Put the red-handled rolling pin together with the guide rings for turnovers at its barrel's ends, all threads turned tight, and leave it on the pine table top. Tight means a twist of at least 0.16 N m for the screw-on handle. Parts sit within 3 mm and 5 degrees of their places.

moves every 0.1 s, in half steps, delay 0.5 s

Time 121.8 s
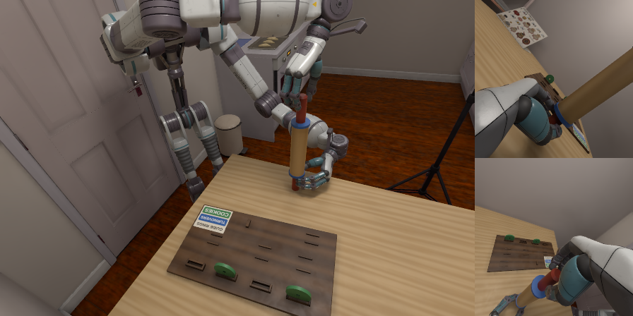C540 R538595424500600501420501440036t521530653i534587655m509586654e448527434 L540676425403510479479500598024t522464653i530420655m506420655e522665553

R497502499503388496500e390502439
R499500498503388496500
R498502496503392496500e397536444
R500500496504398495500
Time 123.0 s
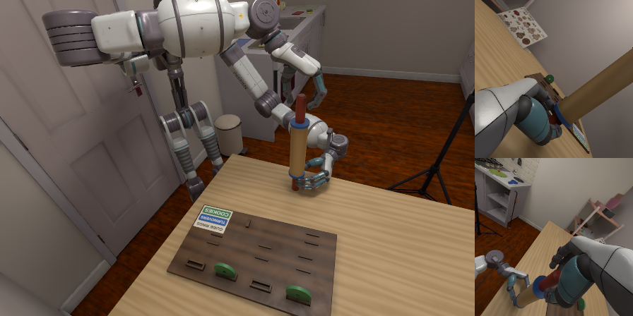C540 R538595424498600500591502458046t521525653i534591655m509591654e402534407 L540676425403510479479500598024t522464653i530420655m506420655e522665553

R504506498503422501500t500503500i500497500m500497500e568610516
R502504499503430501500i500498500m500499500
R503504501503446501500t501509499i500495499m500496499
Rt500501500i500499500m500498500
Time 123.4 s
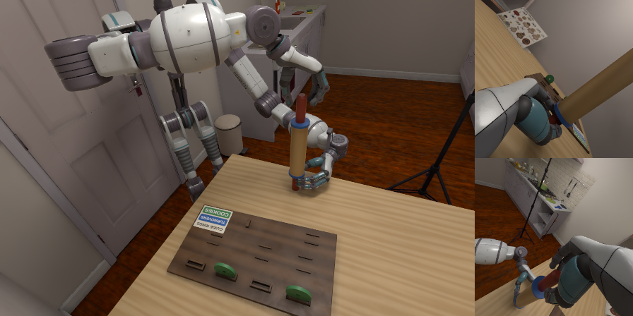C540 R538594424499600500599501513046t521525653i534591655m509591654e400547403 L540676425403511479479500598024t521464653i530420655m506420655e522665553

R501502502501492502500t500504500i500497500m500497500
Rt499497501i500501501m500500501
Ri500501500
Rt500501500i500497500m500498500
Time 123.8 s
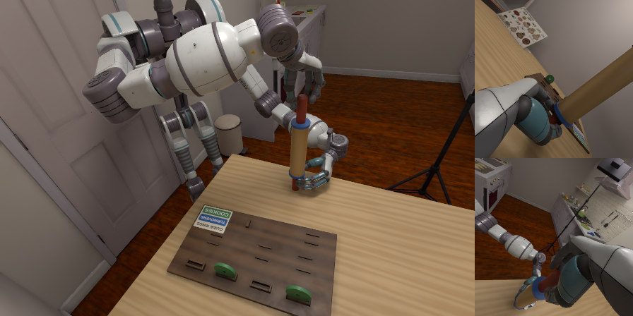C540 R538595423500600501578499562042t521527653i534589655m509590654e412569405 L540676425403510479479500598024t522464653i530420655m506420655e522665553

Rt500505500i500494500m500494500
hold
Rt500505500i500494500m500495500
Rt500504500i500495500m500495500
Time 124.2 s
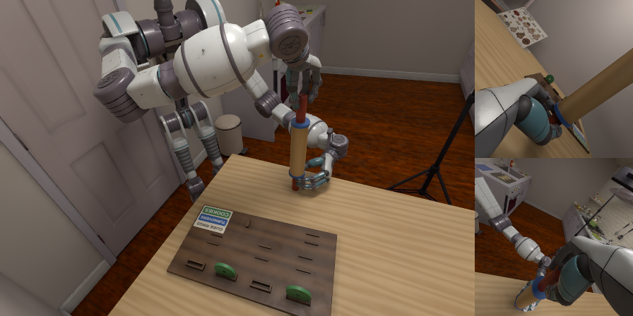C540 R538595424500600502570499572036t522531653i534586655m509587654e415569407 L540676425403510479479500598024t522464653i530420655m506420655e522665553

Rt500504500
Rt500503499i500498499m500499499 Lt503463486
Rt501511497i499494498m500496498
Rt501518494i499491497m500493496
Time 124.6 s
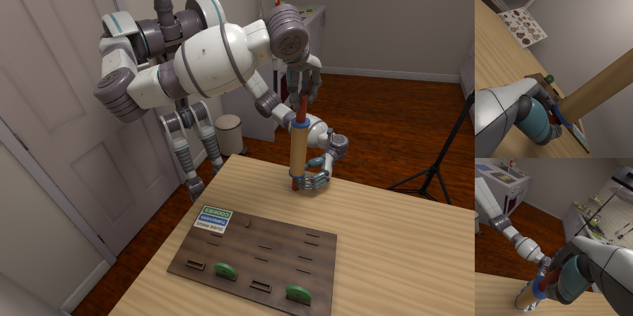C540 R538595424499600502570499571029t522533653i534582655m509583655e416569407 L541676425403510479479500598024t522464653i530420655m506420655e522665553

Rt502519494i498490497m500491496
R499500498500512500500t502520494i498488496m499490496
R499498498500534500500
R499498498500556500500i498489497m499491497e448472483
R498498501500572500500
R498498501500580500500e443450483
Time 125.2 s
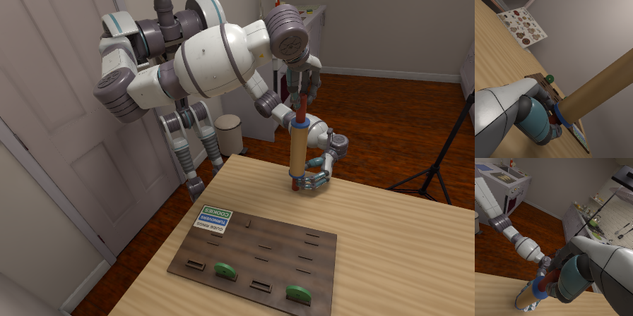C540 R538595424499600502570499571021t522537653i534578655m509579654e416569407 L540676425403510479479500598024t522464653i530420655m506420655e522665553

R499500503500582500500
R501500502500580500500e470438496
R501500502498578501500
R500500500498578501500e502440508
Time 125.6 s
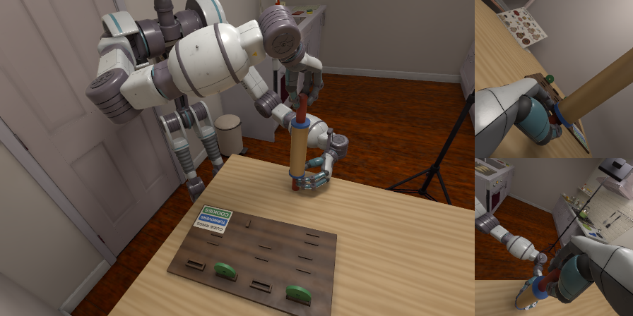C540 R538595424499600502584500554020t522537653i534578654m508578654e410567405 L541676425403510479479500598024t522464653i530420655m506420655e522665553

R501500502498580501500
R501500502498584501500
R503500501498592501500e556456524
R503500501499598503500
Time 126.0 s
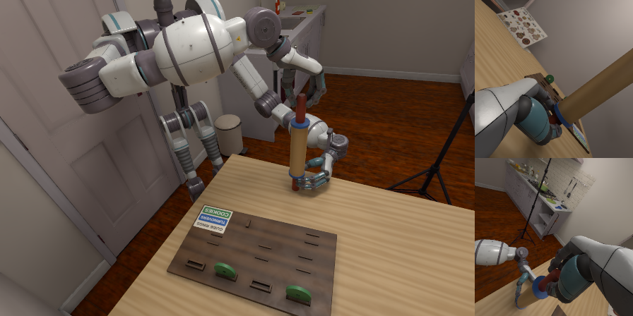C540 R538595424499600502600501499020t522537653i533578655m508578654e401557402 L540676425403510479479500598024t522464653i530420655m506420655e522665553

R503500501497604504500e593462541
R503500501498610505500
R503500501498612505500e610466561
R504502503498612505500e606428579
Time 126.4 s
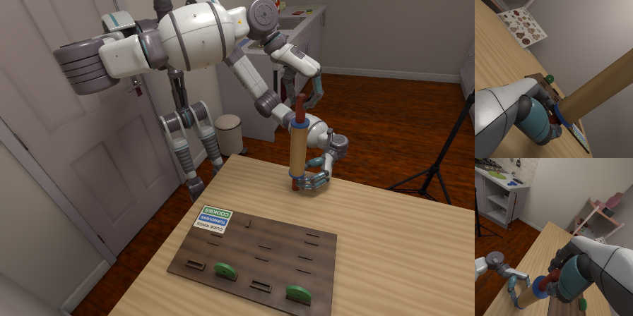C540 R538595424500600503583501444020t522537653i533578655m508578654e404546405 L540676425403510479479500598024t522464653i530420655m506420655e522665553

R504502503498612505500e602402597
R503500501498610505500e598424597
R503500501498594505500e579494562
R502500499500572504500t501516496i499491498m500494498
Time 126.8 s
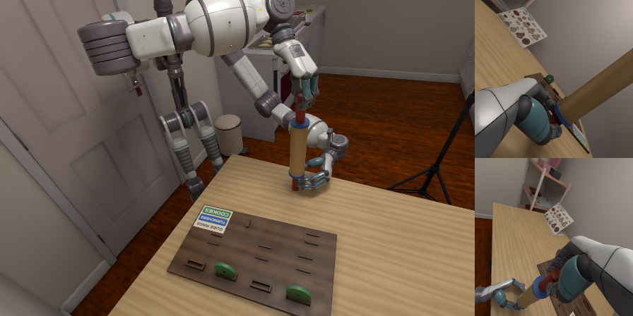C540 R538595424501600503523502403020t522537653i533578655m508578654e421540412 L540676425403510479479500598023t522464653i530420655m506420655e522665553

R500500496501542502500t500506499i500497499m500497499e532520517
R498500496501516502500t500499500i500501500m500501500
hold
Ri499501500m500501500
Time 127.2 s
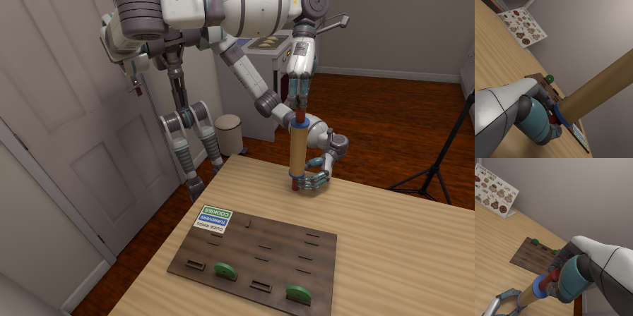C540 R538595424501600501446502416020t522537653i533578655m508578654e441525429 L540676425403510479479500598023t521464653i530420655m506420655e522665553

Rt501500500i500501500
Rt501498500i500503500m500502500
Rt500495500i500507500m500506500
Rt500495500
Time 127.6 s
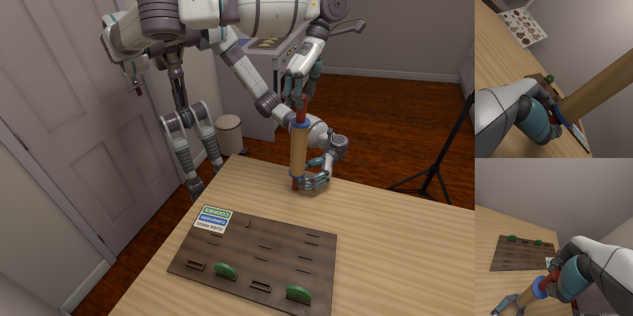C540 R538595424500600501421501439023t521535653i534578655m508579654e448528433 L540676425403510479479500598024t522464653i530420655m506420655e522665553

Rt500498500i500503500
R502500499500498500500m501501500
R502502499500478500500t500497500i500503500m501504500e487500489
R500500500499452498500t500495500i500505500m500506500e471476484
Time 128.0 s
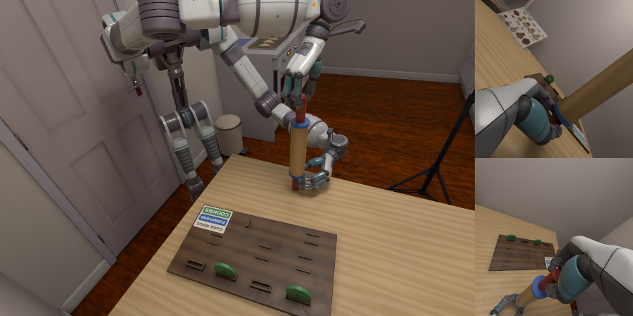C540 R538595424500600501421501439026t522534653i534581655m508580654e448528434 L540676425403510479479500598024t522464653i530420655m506420655e522665553

R497500499499424498500t500495500m500505500e448434487
R497496499501402497500e424428477
R496500500501392497500e406470448
R497502499501390497500
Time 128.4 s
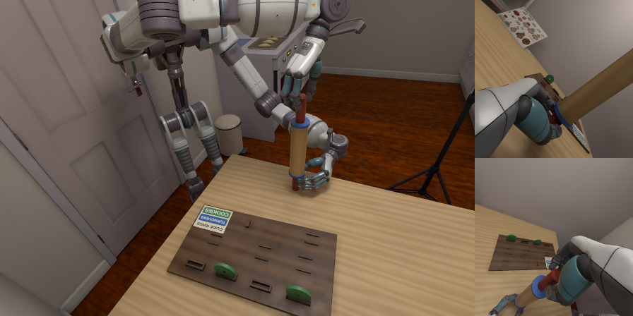C540 R538595424500600501421501438035t521530653i533586655m509586654e448528434 L540676425403510479479500598024t522464653i530420655m506420655e522665553

R497504495503388496500
R500498496503388496500e389518437
R498500496503392496500
R500498500503396496500e406540448
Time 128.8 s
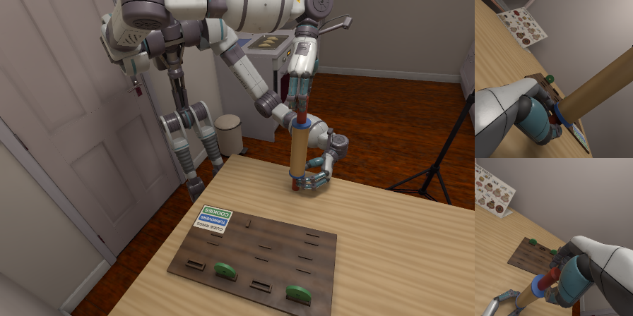C540 R539595424499600501461501408045t521525653i533591655m509591654e438519430 L541676425403510479479500598024t522464653i530420655m506420655e522665553

R499502498503406496500
R500502496503416496500
R502500495504422495500e457554471
R502502495504426495500
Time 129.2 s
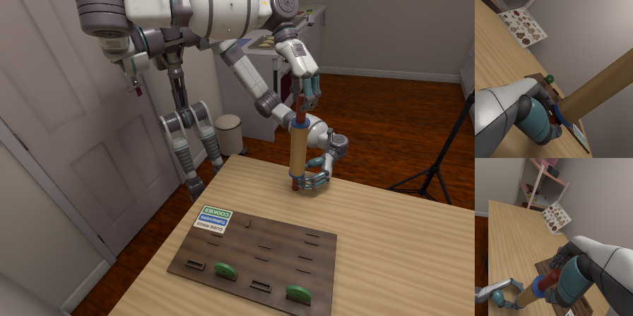C540 R538595424498600501540502408046t521525653i533591655m509591654e417520417 L541676425403510479479500598024t522464653i530420655m506420655e522665553

R503500496503428496500
R502502499504428498500e503592480
R503502496502426499500e524624485
R502506495503422501500e546644496
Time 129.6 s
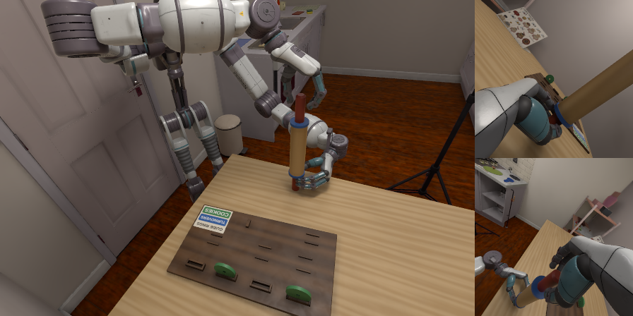C540 R538595424498600500589502455046t521525653i533591655m509591654e403529408 L540676425403511479479500598024t521464653i530420655m506420655e522665553

R502504495503420501500t500503500i500497500m500499500e565632510
R501504497503426501500t500502500i500499500m500499500
R502504499503438501500t500507499i500497499m500497499
R503500501503462501500t500501500i500498500m500499500
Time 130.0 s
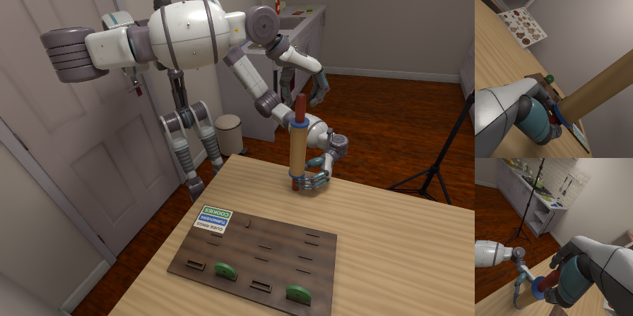C540 R538594424500600501600500507046t521525653i533591655m509591654e399543404 L540676425403511479479500598024t521464653i530420655m506420655e522665553

Rt500501500i500499500
Rt501507499i500495500m500497500
Rt500499500i501500500m500499500
Ri500501500m500499500
